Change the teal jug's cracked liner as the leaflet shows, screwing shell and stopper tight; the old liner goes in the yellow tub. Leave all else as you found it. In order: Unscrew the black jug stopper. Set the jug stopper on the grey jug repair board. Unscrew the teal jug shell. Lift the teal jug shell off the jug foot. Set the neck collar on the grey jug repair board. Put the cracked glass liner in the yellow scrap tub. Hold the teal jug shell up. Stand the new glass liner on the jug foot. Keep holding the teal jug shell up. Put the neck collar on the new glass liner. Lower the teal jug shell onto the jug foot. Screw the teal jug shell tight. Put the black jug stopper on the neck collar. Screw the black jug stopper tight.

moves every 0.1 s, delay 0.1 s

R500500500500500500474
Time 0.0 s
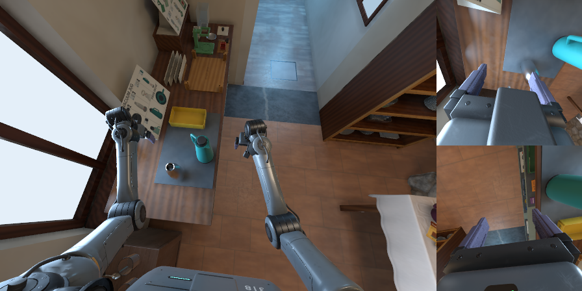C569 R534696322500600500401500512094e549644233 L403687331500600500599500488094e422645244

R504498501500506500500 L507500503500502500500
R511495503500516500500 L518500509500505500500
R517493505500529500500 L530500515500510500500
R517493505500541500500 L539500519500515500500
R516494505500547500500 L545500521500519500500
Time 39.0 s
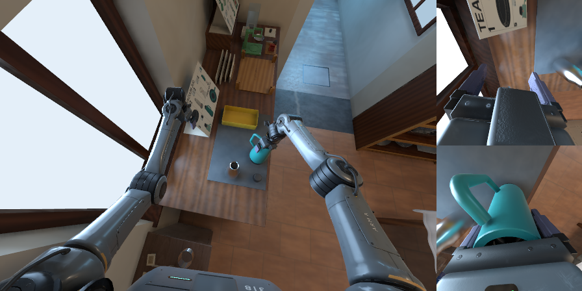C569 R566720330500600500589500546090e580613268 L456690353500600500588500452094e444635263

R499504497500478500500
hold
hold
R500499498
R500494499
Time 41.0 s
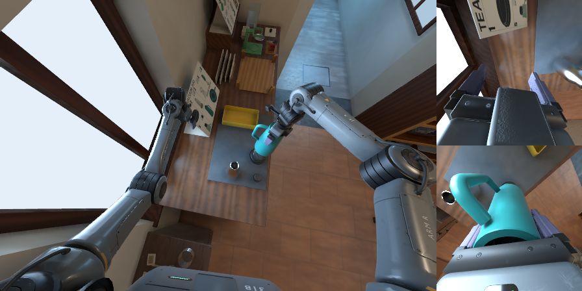C569 R566678330500600501568500574090e600592269 L456689353500600500588500452094e444635263

R500451500e507459504
R500460500e504466503
R500473500e502474501
R501486500e499486501
R500495500
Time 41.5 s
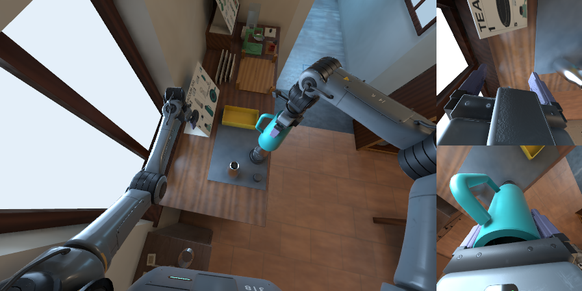C569 R566657330500600500568500574090e604571271 L456690353500600500588500452094e444635263

hold
R500500500500500499500
hold
hold
B501499494
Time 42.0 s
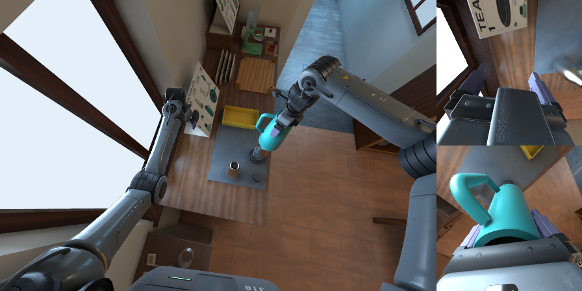C569 R571656328501600500568500574090e609569269 L461688351500600500588500452094e449633261

B502499485
B502499474
B503499464
B505499455
B506499447
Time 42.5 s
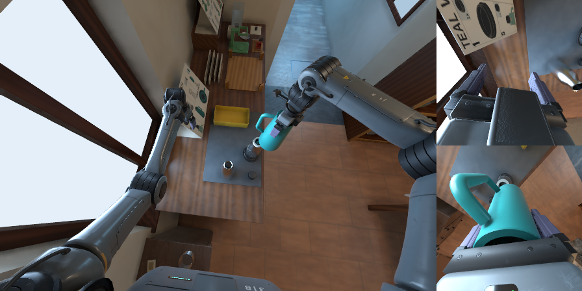C569 R566656331501600500569500573090e603570271 L456689355500600500587500451094e444633266

B506499440
B506499433
B507498428
B508498425
B508498424
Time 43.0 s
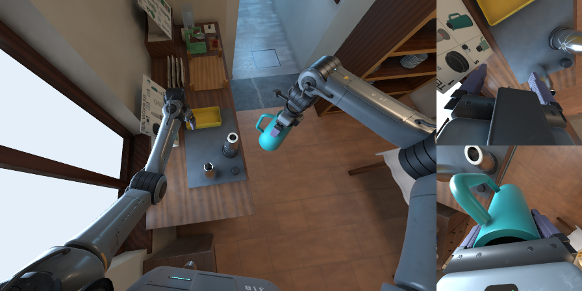C568 R570658326501600500571499570090e602571268 L461690355500600500585500448094e443635264

B508498423
B507498423
B507498426
B507498431
B507498435
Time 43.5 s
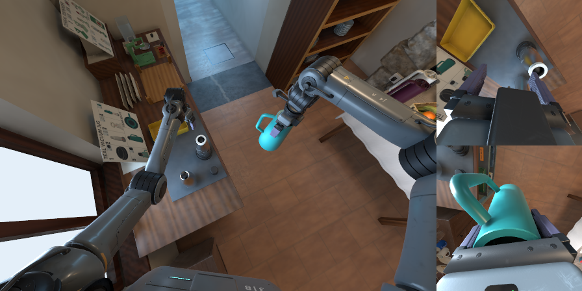C568 R562655336500600500568499573090e599569277 L452688360500600500588500452094e440633270

B506498442
B505499450
B504499458
B503499468
B502499478
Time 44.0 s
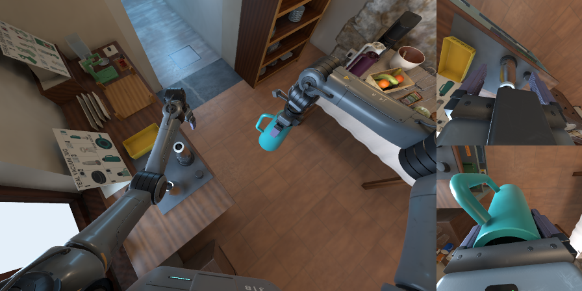C568 R568654331500600500569500573090e605567271 L458686356500600500587500451094e445631266

B501500488
hold
hold
hold
hold
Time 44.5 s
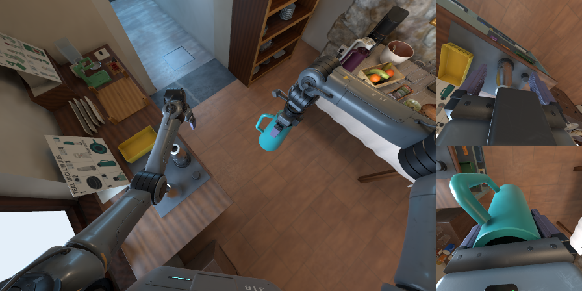C568 R568654331501600500569500573090e605567271 L458686356500600500587500451094e445631266

L493500488500500500484
L486503474
L479509462
L475512457
L475515455
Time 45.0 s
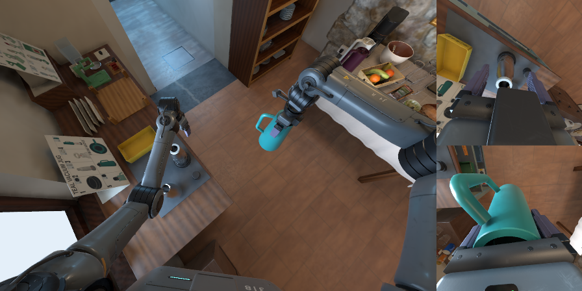C568 R568654331501600500569500573090e605567271 L451689343500600500587500451078e441638256

L477518458
L482519469
L489518481
L496510492
L499503498
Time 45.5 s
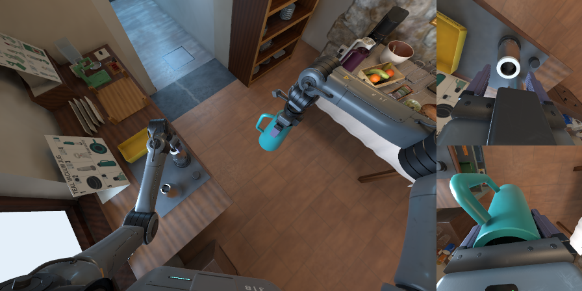C568 R568654331501600500569500573090e605567271 L442698326500600500587500451078e437647236

hold
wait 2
L500500500
L500501500
L500503500
hold
